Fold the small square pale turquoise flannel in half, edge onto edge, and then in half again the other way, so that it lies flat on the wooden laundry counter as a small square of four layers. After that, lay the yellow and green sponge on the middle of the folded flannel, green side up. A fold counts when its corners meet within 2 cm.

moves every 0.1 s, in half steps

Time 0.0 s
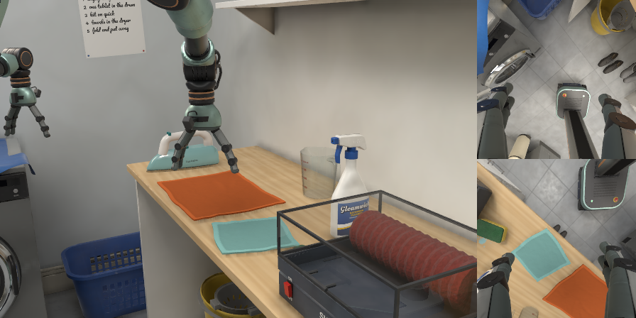C515 R473581540500600500406500533126t500425646i512574647m488574647e467478474 L321581653500600500594500467126t500575645i512426647m488426647e294533579

R497496497t500501500i500499500m500499500 L496498499
R511498500500496500500t500509500i500491500m500491500
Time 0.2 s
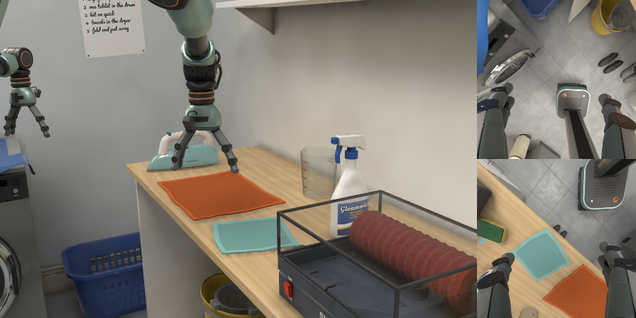C515 R473581540500600500405500533126t500426646i512573647m488573647e467478474 L320581653500600500594500467126t500575645i512426647m488426647e294533579

R528500506500492500500t500512500i500488500m500488500
R548502509500486500500t500511499i500489499m500489499
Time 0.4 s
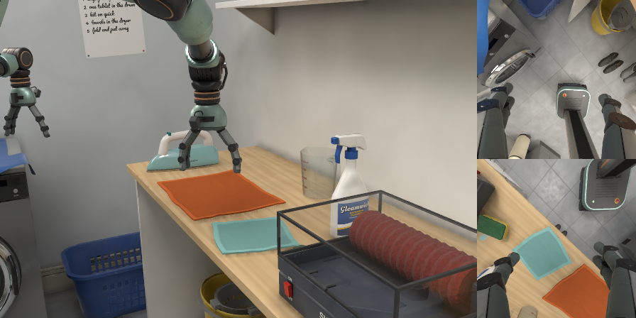C515 R477581541500600500404500529111t500435646i512563647m488563647e465483472 L320581653500600500594500467126t500575645i512426647m488426647e294533579

R562504511501480498500t500508499i500490499m500490499
R571506515501478498500t500506500i500489500m500489500
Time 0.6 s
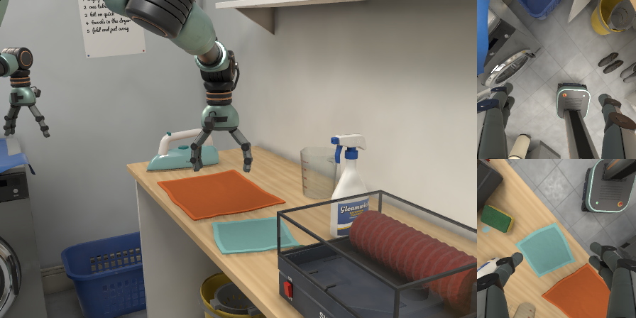C515 R485582543500600500402500521100t500440645i512557646m488557646e463490472 L320581653500600500594500467126t500575645i512426647m488426647e294533579

R576506519501476498500t500506500i500488500m500488500
R576506519501474498500t500506500i500488500m500488500 L498500499
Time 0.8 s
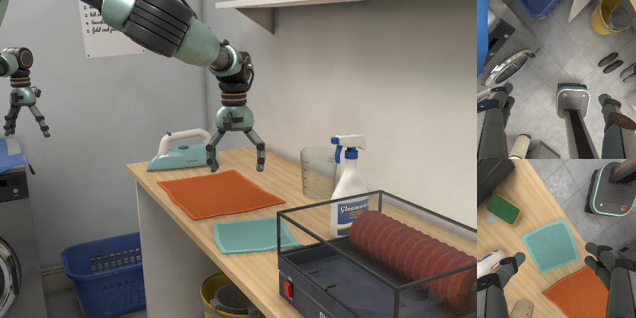C515 R493583545500600500401500513089t500444646i512550647m488550647e460498475 L320581653500600500594500467126t500575645i512426647m488426647e294533579

R575508516501470498500t500507500i500488500m500488500
R575508516501472498500t500508500i500488500m500488500
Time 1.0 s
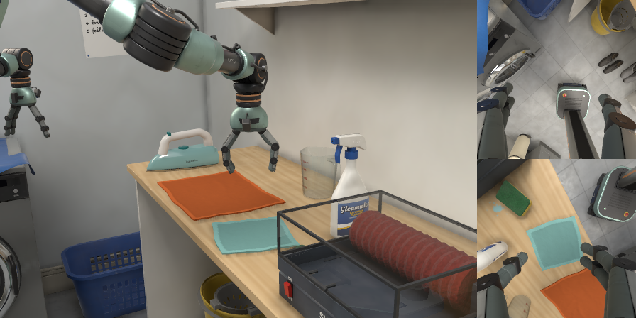C515 R501584547499600500400499502078t500448646i512543647m488543647e459505481 L320581653500600500594500467126t500575645i512426647m488426647e294533579

R575506516499474497500t500509500i500488500m500488500
R570506517499478497500t500509500i500488500m500488500
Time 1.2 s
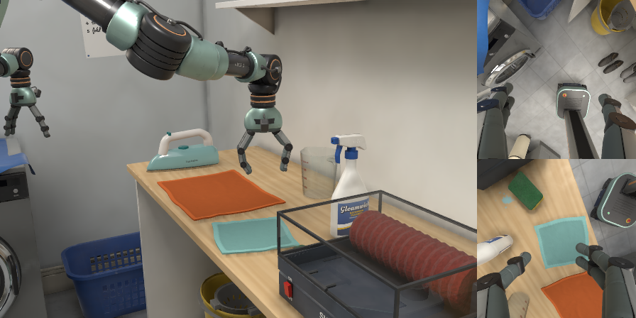C515 R510585549499600500400499493066t500453646i512536647m488536647e458509488 L321581653500600500594500467126t500575645i512426647m488426647e294533579

R561506513501480498500t500509500i500488500m500488500
R552504510501484498500t500509500i500488500m500488500
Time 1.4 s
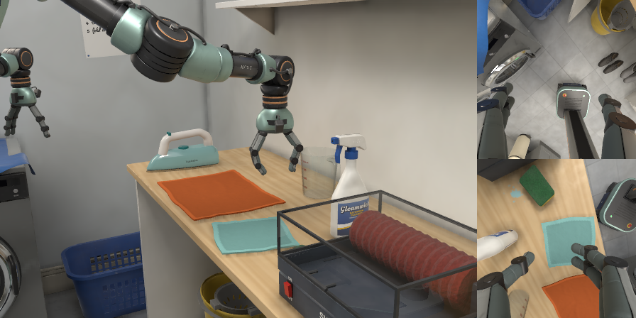C515 R516586550499600500401499486053t500458646i512529647m488529647e458511497 L321581653500600500594500467126t500575645i512426647m488426647e294533579

R538502507499486497500t500511500i500495500m500495500
R522498504499490497500t500512500i500495500m500495500
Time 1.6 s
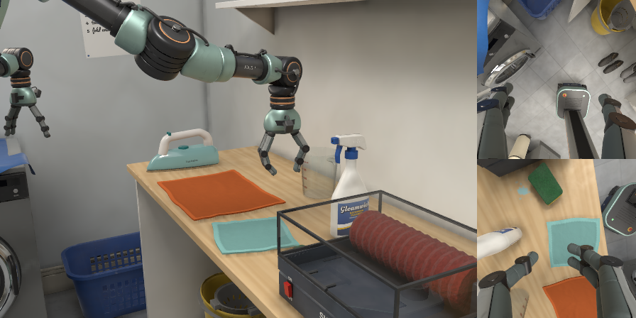C515 R520587551499600500402499481043t500465646i512525647m488525647e458511503 L321581653500600500594500467126t500575645i512426647m488426647e294533579

Rt500512500i500496500m500496500
R499496497501500498500t500505500i500499500m500499500
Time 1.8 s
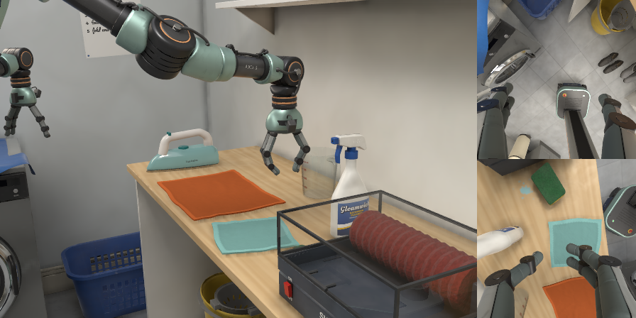C515 R521587551499600500402499480033t500472646i512522647m488522647e458510505 L321581653500600500594500467126t500575645i512426647m488426647e294533578

Rt500506498i500493498m500493498
Rt500504500i500499500m500499500
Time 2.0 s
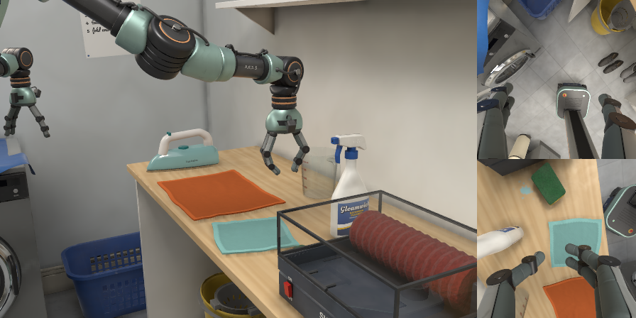C515 R521587551500600500402500480028t500474645i512520646m488520646e458510504 L320581653500600500594500467126t500575645i512426647m488426647e294533578

Rt500507498i500496499m500496499
Rt500513496i500491497m500491497
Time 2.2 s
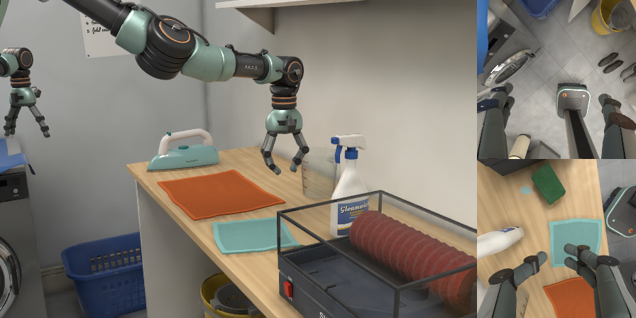C515 R521587551500600500402500480023t500479644i512519646m488519646e458510504 L320581653500600500594500467126t500575645i512426647m488426647e294533578

R494494498t500501500i500499500m500499500
Rt500497502i500504501m500504501
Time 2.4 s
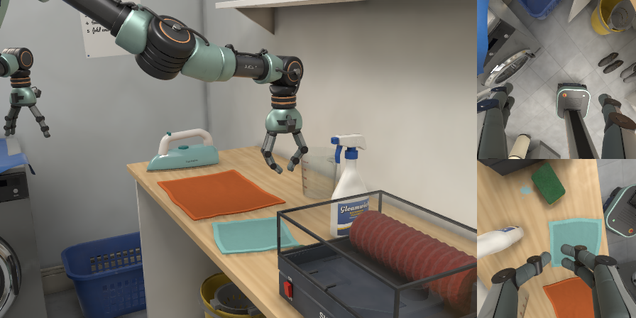C515 R520586551500600500402500480017t500482643i512516645m488516645e458510504 L321581653500600500594500467126t500575645i512426647m488426647e294533579

hold
Ri500504501m500504501
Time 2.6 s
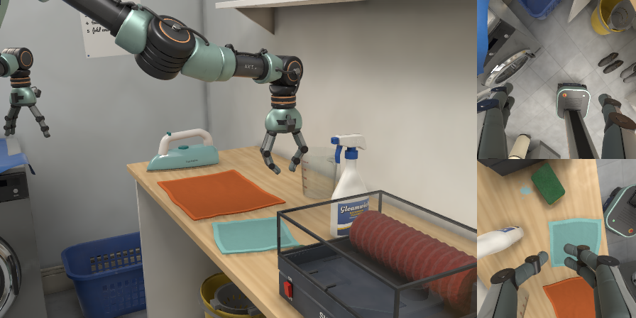C515 R520586551500600500402500480024t500478645i512520646m488520646e458510504 L320581653500600500594500467126t500575645i512426647m488426647e294533579

hold
hold
R496504499e499508504 L498506499e501506503
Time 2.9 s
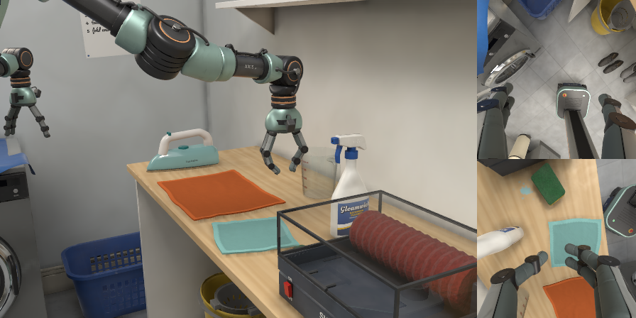C515 R520586551500600500402500480025t500478645i512521646m488521646e458510504 L321581653500600500594500467126t500575645i512426647m488426647e294533579

R496516499e499520504 L498518499e501518503
R496530499e499534504 L497532497e501532503
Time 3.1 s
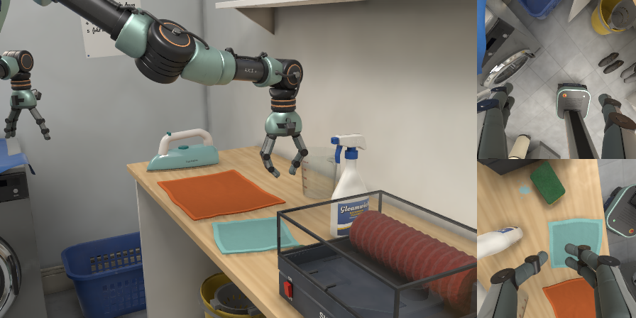C515 R520589551500600500402500480025t500478645i512521646m488521646e458512504 L321584653500600500594500467126t500575645i512426647m488426647e294535579

R498542499e500542506 L496542499e501540503
R498550499e499546510 L498552499e500542500
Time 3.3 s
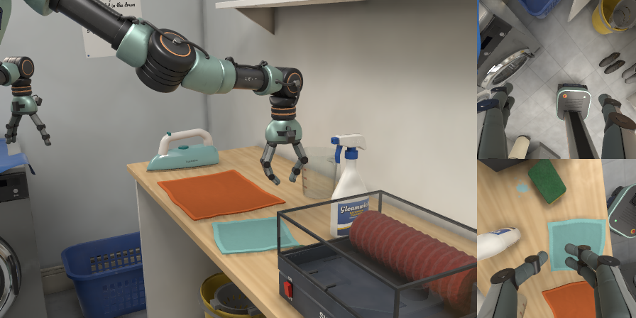C515 R520595551500600500402500480025t500478645i512521646m488521646e458517504 L320589653500600500594500467126t500575645i512426647m488426647e294540578

R496550499e497546509 L498552499e502542501
R496540499e499542504 L498542499e502540501
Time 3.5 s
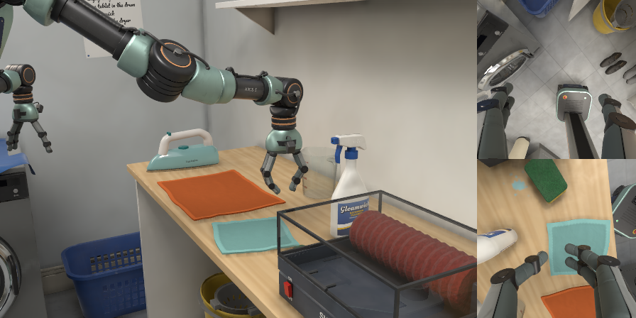C515 R520600551500600500402500480025t500478645i512521646m488521646e458522505 L321595653500600500594500467126t500575645i512426647m488426647e294544578

R496538499e499542502 L497538497e501542503
R497536497e501542503 L497538497e501542503
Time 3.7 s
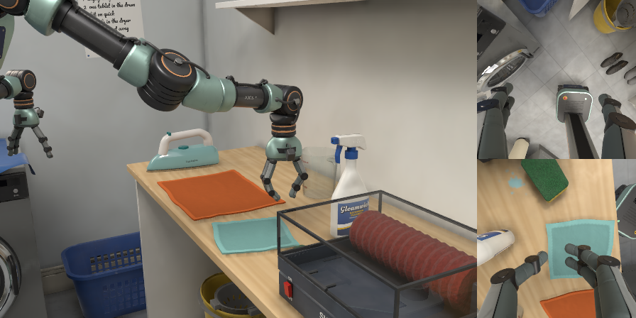C515 R520605551500600500402500480025t500478645i512521646m488521646e458526505 L320599653500600500594500467126t500575645i512426647m488426647e294549578

R497540497e501542504 L496542499e501542503
R498538499e501542504 L498540499e501540503
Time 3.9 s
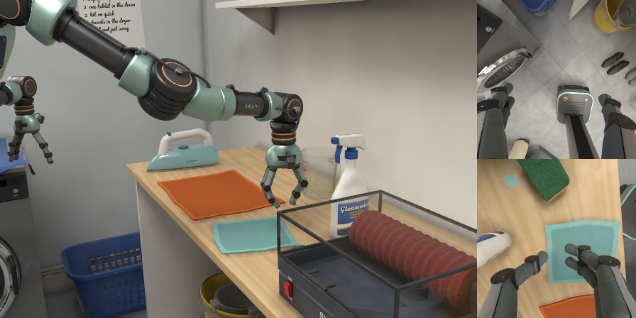C515 R520609551500600500402500480025t500478645i512521646m488521646e458531505 L320604653500600500594500467126t500575645i512426647m488426647e294554578

R497536501e501542504 L498538499e501540503
R496538499e499542502 L498540499e501542503
